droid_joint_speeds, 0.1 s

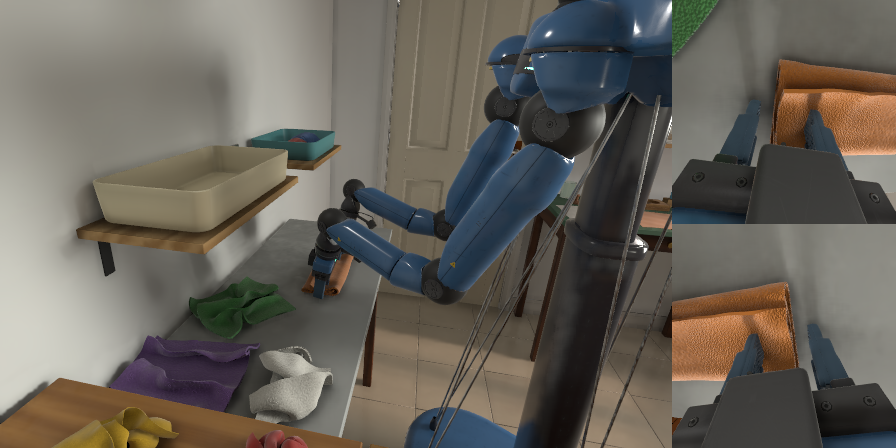R joints 16 12 96 14 -100 -13, 526 -286 21, 17 20 -96, 4 -98 -20, 50. L joints -29 18 86 5 -91 29, 523 -55 21, 17 -20 -97, -3 -98 20, 50. Torso joints 660. Base. Camera 280 887 577, 20 -92 -35, -97 -22 2

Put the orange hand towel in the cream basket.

[0.05, 0.02, -0.05, 0.17, -0.03, -0.03, 0.68, 0.04, -0.04, 0.02, 0.14, 0.11, -0.06, 0.68, 0.000, 0.000, 0.000, 0.00]
